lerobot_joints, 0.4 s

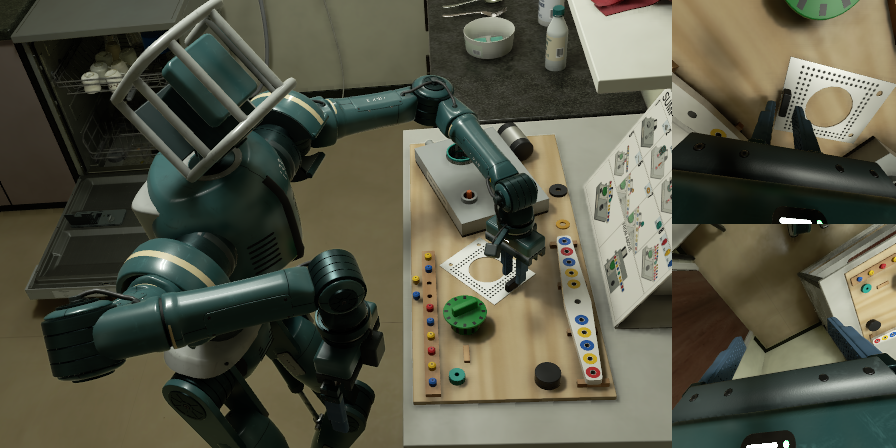R joints -17 131 34 108 -50 87 -144, 382 -292 338, 0 0 -100, 0 100 0, 110. L joints 77 48 -88 94 -99 84 -73, 486 243 55, 0 1 -100, -86 50 0, 24. Torso joints 441. Base. Camera 709 -885 1236, -35 66 -66, 92 36 -13
{"right_j1.pos": -17.2, "right_j2.pos": 131.2, "right_j3.pos": 33.8, "right_j4.pos": 108.1, "right_j5.pos": -49.7, "right_j6.pos": 87.1, "right_j7.pos": -144.3, "right_grip.pos": 100, "left_j1.pos": 77.2, "left_j2.pos": 47.7, "left_j3.pos": -88.0, "left_j4.pos": 94.1, "left_j5.pos": -99.3, "left_j6.pos": 83.5, "left_j7.pos": -73.3, "left_grip.pos": 22, "t1.pos": 441.2, "forward.pos": 0.0, "left.pos": 0.0, "turn_left.pos": 0.0}

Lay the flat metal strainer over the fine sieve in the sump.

{"right_j1.pos": -17.2, "right_j2.pos": 131.2, "right_j3.pos": 33.8, "right_j4.pos": 108.1, "right_j5.pos": -49.7, "right_j6.pos": 87.1, "right_j7.pos": -144.3, "right_grip.pos": 100, "left_j1.pos": 74.5, "left_j2.pos": 47.5, "left_j3.pos": -88.8, "left_j4.pos": 92.9, "left_j5.pos": -101.0, "left_j6.pos": 80.1, "left_j7.pos": -74.0, "left_grip.pos": 22, "t1.pos": 441.2, "forward.pos": -0.1, "left.pos": 0.1, "turn_left.pos": 0.0}
